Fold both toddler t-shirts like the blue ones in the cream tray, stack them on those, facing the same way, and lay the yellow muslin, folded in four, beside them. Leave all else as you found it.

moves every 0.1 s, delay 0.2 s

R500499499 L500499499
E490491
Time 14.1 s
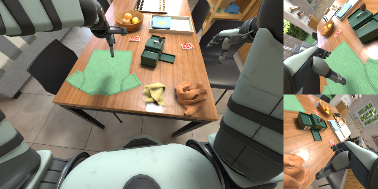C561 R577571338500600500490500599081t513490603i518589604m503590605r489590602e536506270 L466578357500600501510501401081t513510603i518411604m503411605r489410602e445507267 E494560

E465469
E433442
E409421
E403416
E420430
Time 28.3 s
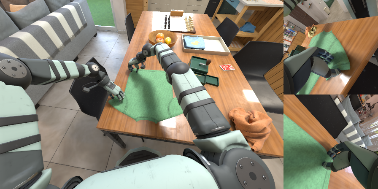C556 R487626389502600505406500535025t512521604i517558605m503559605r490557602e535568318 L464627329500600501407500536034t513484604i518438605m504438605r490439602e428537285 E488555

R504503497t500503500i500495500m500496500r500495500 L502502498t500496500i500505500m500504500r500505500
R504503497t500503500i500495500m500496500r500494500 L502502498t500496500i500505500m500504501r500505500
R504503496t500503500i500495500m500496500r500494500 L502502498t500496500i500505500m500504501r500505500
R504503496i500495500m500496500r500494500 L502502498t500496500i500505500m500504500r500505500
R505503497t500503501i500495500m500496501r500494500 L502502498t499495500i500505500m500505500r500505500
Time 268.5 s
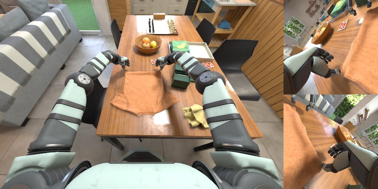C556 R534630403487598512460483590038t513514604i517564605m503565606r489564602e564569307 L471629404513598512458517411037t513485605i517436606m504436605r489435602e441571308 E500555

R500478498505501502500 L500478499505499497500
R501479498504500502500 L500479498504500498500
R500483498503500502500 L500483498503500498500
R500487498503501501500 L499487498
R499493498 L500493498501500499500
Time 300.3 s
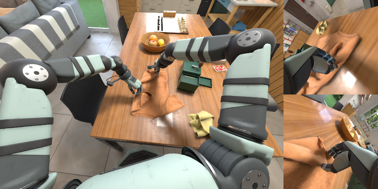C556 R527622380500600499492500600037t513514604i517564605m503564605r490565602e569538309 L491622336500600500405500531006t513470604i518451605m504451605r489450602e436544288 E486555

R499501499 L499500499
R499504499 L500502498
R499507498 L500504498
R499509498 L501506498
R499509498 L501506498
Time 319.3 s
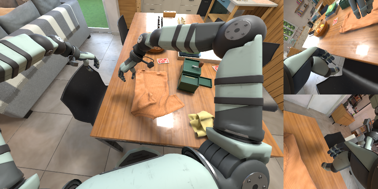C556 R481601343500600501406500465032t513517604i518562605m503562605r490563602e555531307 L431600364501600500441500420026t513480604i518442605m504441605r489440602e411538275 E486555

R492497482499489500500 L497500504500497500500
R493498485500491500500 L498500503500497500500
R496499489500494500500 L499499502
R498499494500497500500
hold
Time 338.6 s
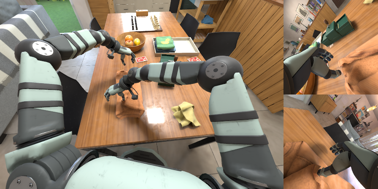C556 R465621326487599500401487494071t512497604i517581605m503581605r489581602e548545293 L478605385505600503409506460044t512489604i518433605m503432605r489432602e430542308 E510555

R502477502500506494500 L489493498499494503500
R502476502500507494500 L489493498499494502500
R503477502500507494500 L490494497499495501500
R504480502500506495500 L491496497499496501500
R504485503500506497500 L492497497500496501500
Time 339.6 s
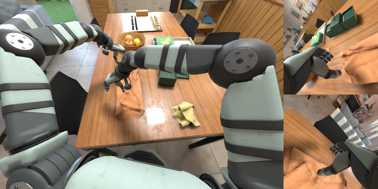C556 R468603330500600500401500517071t512497604i517581605m503581605r489581602e546532286 L468601383500600500417500444044t512489604i518433605m503432605r489432602e426536303 E510555

R510495505501505500500 L495498497500497500500
R511495506500505500500 L495498497500497500500e494503499
R512496506500504500500 L495498497500497500500
R513497506500504500500 L496499497500498500500
R514497507500504500500 L496499498501498500500
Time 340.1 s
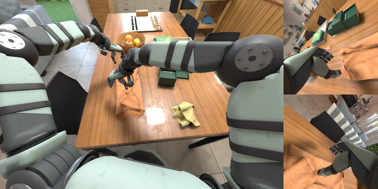C556 R472601333500600500403500525071t512497604i517581605m503581605r489581602e549530285 L465600382500600500420500439044t512489604i518433605m503432605r489432602e423535301 E510555

R515496508500504500500 L496499498500497500500
R516496508500504500500e510502502 L496498497500497501500
R517496508500504500500e511502502 L496498497500498501500
R518497509500504500500 L497498497500498500500
R519497509500504500500 L497499498
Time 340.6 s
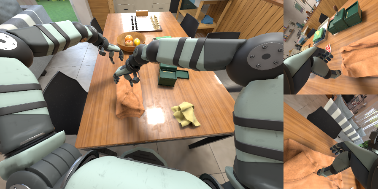C556 R480600338500600500405500532071t512497604i517581605m503581605r489581602e555530285 L462600381499600500423500436044t512489604i518433605m503432605r489432602e421534300 E510555

R520497510501504500500 L497499498500498500500
R521497510501504500500 L498499498
R521498510500504500500 L498498498501499500500
R522498510500503500500 L498498498501499500500
R523498511500503500500 L499499498500499500500
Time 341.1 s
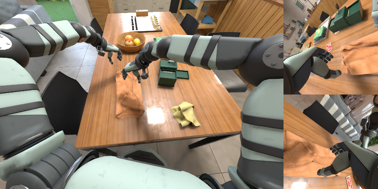C556 R490599343500600500408500539071t512497604i517581605m503581605r489581602e560529284 L460600381500600500425500434044t512489604i518433605m503432605r489432602e420534299 E510555

R523498511500503500500 L500499498500499500500
R523499511500503500500 L500499498
R520499510500503500500
R516499508
R512499505 L500499499
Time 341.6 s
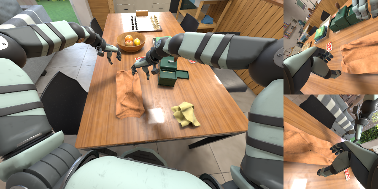C556 R503598350500600500411500545071t512497604i517581605m503581605r489581602e566530284 L459600381500600501426500432044t512489604i518433605m503432605r489432602e419534298 E510555

hold
hold
hold
R501499499
B500500501
B500500510
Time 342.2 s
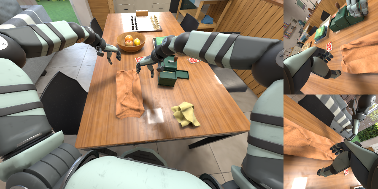C556 R506598352500600500411500545071t512497604i517581605m503581605r489581602e567531284 L459600381500600501426500432044t512489604i518433605m503432605r489432602e419534298 E510555

R501500498500501500500 B500500526
B500501544
B501501557
B501501564
B500501564
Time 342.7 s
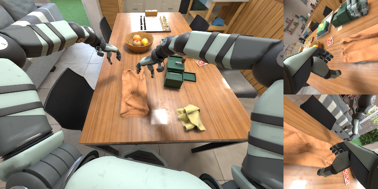C556 R506598352500600500411500546071t512497604i517581605m503581605r489581602e568531282 L459600381500600501426500432044t512489604i518433605m503432605r489432602e421534300 E510555

R501499499 B500501557
B500500545
B500500528
hold
hold
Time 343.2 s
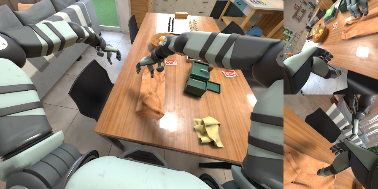C556 R506598352500600500411500546071t512497604i517581605m503581605r489581602e567531284 L460600381500600501426501432044t512489604i518433605m503432605r489432602e419534298 E510555

hold
hold
hold
hold
hold
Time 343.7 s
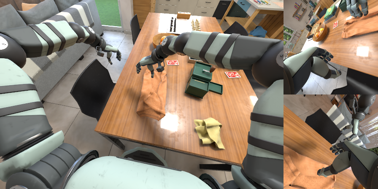C556 R506598352500600500411500546071t512497604i517581605m503581605r489581602e567531284 L459600381500600501426500432044t512489604i518433605m503432605r489432602e419534298 E510555

hold
E496500
E482500
E465500
E457500
E467500
hold
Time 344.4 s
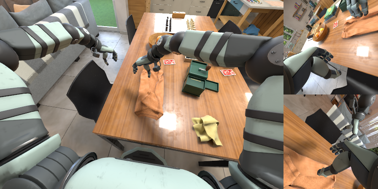C556 R496598352500600500408500538071t512497604i517581605m503581605r489581602e562531290 L447600377500600501432500426044t512489604i518433605m503432605r489432602e413534291 E505555

hold
hold
hold
hold
hold
R507499503500504500500t500503500i500497500m500498500r500498500 L506499500500499500500t500498500i500502500m500501500r500502500
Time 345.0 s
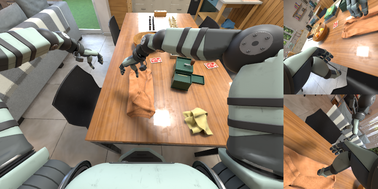C556 R485598351500600500405500530071t512497604i517581605m503581605r489581602e556531295 L434600371500600501439500421044t512489604i518433605m503432605r489432602e408534283 E500555

R513500508500508500500t500507500i500494500m500495500r500495500 L511500501t500495500i500505500m500505500r500505500
R520501514500512500500t500510500i500491500m500491500r500491500 L517501503500498500500i500504500
R524502517500514500500t500511500i500489500m500489500r500490500 L521501505500497500500t501491499i500505499m500502500
R524503519501515500500t500512500i500489500m500489500r500489500 L524502506500496500500t500499500i500501500m500501500
R522504519500515500500t500505500i500494500m500490500r500493500 L525503506500496501500t500496500i500503500m500501500
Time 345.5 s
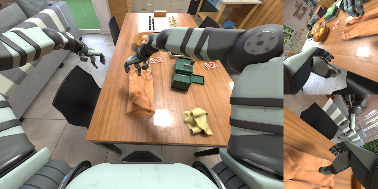C556 R492599357500600500411500545054t513506604i517572605m503573605r489573602e560531295 L440600373500600500442500419035t513484604i518437605m503436605r489437602e411534285 E500555

R520506519500515500500t500504500i500495500m500495500r500495500 L525505506500497501500t500502500i500499500
R520506519501515500500t500503500i500497500m500496500r500496500 L525505507500496500500i500499500
R518507518501514500500t500500501i501500500m500499500 L527506507500496500500t500502500
R517508518500513500500t500508499i500496499m500497499 L528506507500496500500
R515509519500513500500t500501500i500499500m500499500 L528508507500496500500
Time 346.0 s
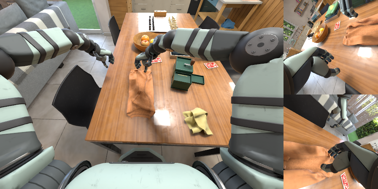C556 R503602367500600500426500567037t513514604i518564605m503563605r489564602e562533296 L453603377499600500447500415033t513483604i518437605m503437605r489437602e420534291 E500555

R513510519500513500500t500505499i500498500m500498500 L528508508500496500500
R512511519500513500500t500499501i500500501m500501501 L528509509500495500500
R510512519500513501500t500499500m500501500 L530511509500495499500
R509516519500512502500m500501500 L531515509500495498500
R508519519499511502500 L531519510500495498500
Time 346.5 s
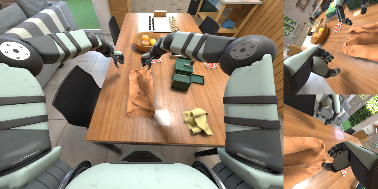C556 R510609379499600499446500584034t513517605i518563606m503563605r489563602e559538299 L470609383501600499455500410034t513484604i518437605m503437605r489437602e431538297 E500555

R507520517499510503500 L530521510499496497500
R505520515499509503500 L527521509499496497500
R504517512499507503500 L521517506499496497500
R502512508499505502500 L516511504500497498500
R501505503 L508505501500499499500
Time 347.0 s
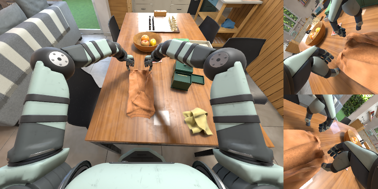C556 R513620387494600497461500592034t513516604i518562606m503563605r489563602e555549304 L484620387506600497462500407034t513484604i518437605m503437605r489437602e443548303 E500555

hold
L500499499
R500499499
L500500499
hold
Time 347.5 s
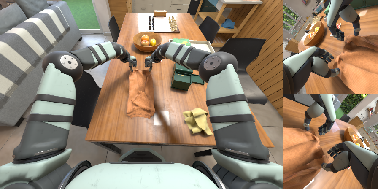C556 R513620388493600497462500592034t513516604i518562606m503563605r489563602e555551305 L486620388506600497463500407034t513484604i518437605m503437605r489437602e445550304 E500555

hold
hold
R500499498 L499498498
R499499498 L498498498
hold
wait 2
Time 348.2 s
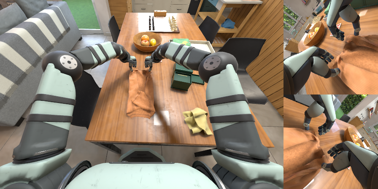C556 R513620388493600497462500592034t513516604i518562606m503563605r489563602e554551305 L485620388506600497463500407034t513484604i518437605m503437605r489437602e444549304 E500555

R500502498 L500502499
R500505498 L500505498
R500508498 L500509498
R500510498 L499511498
R499511498 L499510498
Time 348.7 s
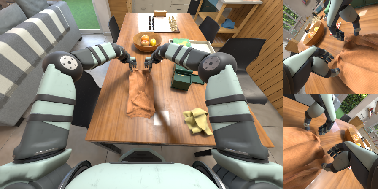C556 R513623388493600497462500592034t513516604i518562606m503563605r489563602e554552305 L485623388506600497463500407034t513484604i518437605m503437605r489437602e444551305 E500555

R499509498 L499509498
R499507498 L499507498
R500505498500501500500 L499505498500499500500
R500502499
hold
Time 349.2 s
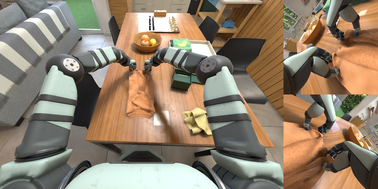C556 R512628388494600497462500593034t513516604i518562606m503563605r489563602e554554306 L485627388506600497463500407034t513484604i518437605m503437605r489437602e444553305 E500555

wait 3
R500500498 L500500499
R500501498 L500501499
R500502499t500500501 L500502499
R500503499 L500503499
R500503498 L501503498
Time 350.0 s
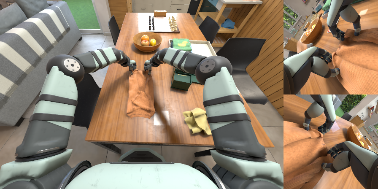C556 R512628388493600497463500593034t512516604i518562606m503563605r489563602e554554306 L485628388506600497464500407034t513484604i518437605m503437605r489437602e444553306 E500555

R500504498 L501503498
L500504498
L500503499
Rt501500500 Lt500501501
Lm500499501
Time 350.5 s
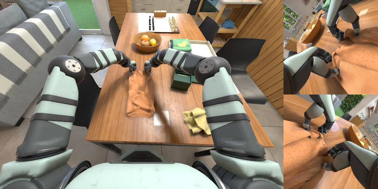C556 R512629388494600497463500593034t512516605i518562606m503563605r489563602e554555306 L485629388506600498464500407034t513484604i518437605m503438605r489437602e444554306 E500555

Rt501499499
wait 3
Rt500503501i500496500m500497500r500496500 Lt500496500i500503500m500503500r500504500
R500503497t500504501i500494500m500495500r500495500 L499504497t500494500i500505500m500505500r500505500
R500504496i500494500r500495500 L499503496m500505500r500505500
R501504497t500505500i500494500m500495500r500495500 L499503496t500494499i500505500m500505500r500505500
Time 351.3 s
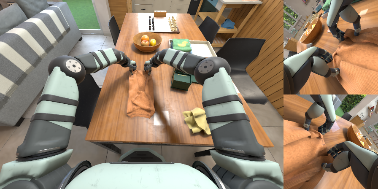C556 R512629388494600497463500593029t512518605i518558606m503560605r489560602e554555307 L485629388506600498464500407028t513482605i518440605m503441605r489441602e444554306 E500555

R501504497t501505500i500494500m500495500r500495500 L499504497t500494499i500505500m500505500r500505500
R501504496i500494500m500495500r500495500 L499503497t500494500i500505500m500505500r500505500
R501504496t500505500i500493500m500495500r500495500 L499503497i500505500m500505500r500505500
R501504497t500505500i500493500m500495500r500495500 L499503497t500496500i500505500m500505500r500505500
R501504497t501505500i500493500m500495500r500495500 L499504497t500494500i500505500m500505500r500505500
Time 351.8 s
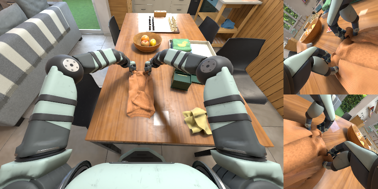C556 R513629387494600497463500593018t512522605i518551606m503554605r489553602e555554306 L484629387506600498464500407017t512477605i518446605m503447605r489447602e443553306 E500555

R501504497t501506500i500492499m500494500r500495500 L499504497t500493500i500506500m500505500r500505500
R501505496t501507499i500491498m500494499r500495500 L499504496i500506500m500505500r500506500
R501505496t500507499i500491497m500494499r500494500 L499504496t500492499i500506500m500505500r500506500
R501504496t500502500m500494500r500494500 L499504497t500497499i500507499m500506500r500506500
Ri499498500r500494500 Li500508498m500506499r500506499
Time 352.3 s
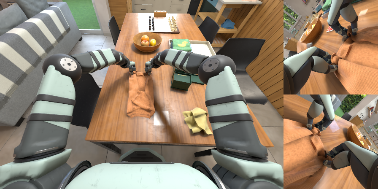C556 R513629386493600498463500593007t512525605i519544606m503547606r489545603e556553306 L484629386506600498464500407006t512472606i518452607m503454606r489455603e442552306 E500555

Rm500494500r500494500 L499503498i500509498m500507499r500506499
R501505498t500502499m500493499 Lm500507499
Rt501512497i499494498m500495498 Lt501489497i499505498m501503498
Rt502527490i499485494m501492495 Lt503473490i498513494m501506496
Rt504538481i498479489m502489492 L499504498t505461481i497520490m502510494
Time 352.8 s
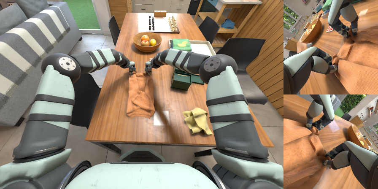C556 R513628386493600498463499593006t513524605i518544606m503543607r489539603e556553306 L484628386506600498464500407004t512474606i519457606m503459606r489461602e442552305 E500555

Rt505539479i499478488m502488493 Lt506459477i496522488m501512493
Ri501478488 Li494519489
Rt505538479i499477488 Li496522488
R500504498i498477487 Lm501513493
Rm503488493
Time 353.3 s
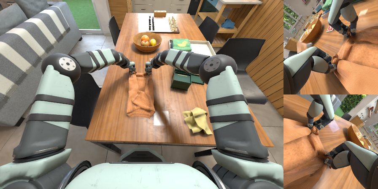C556 R513629386493600498462500593001t513529604i518543606m501542605r489538603e556553306 L484629386506600498464500407000t512471605i518457606m504458606r489461602e442552306 E500555

Ri497476487
Rm503487493
R500501498t504538479 L499500498
R500495497 L499494497
R500487495 L499486496
R500478493500499500500 L500478494500501500500
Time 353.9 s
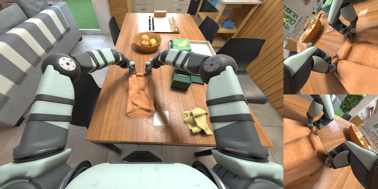C556 R513628385494600497462500593001t514529605i518543606m502543606r489538603e556552305 L484628385506600497464500407000t512471605i518458606m503458606r489461602e442551305 E500555

R501473491 L500473492
R501473491501500500500 L500473491501500499500
R501475490502500500500 L499474490502500499500
R501476489503500501500m502486492 L499476488503500499500
R501477487504500502500 L499477487504500499500
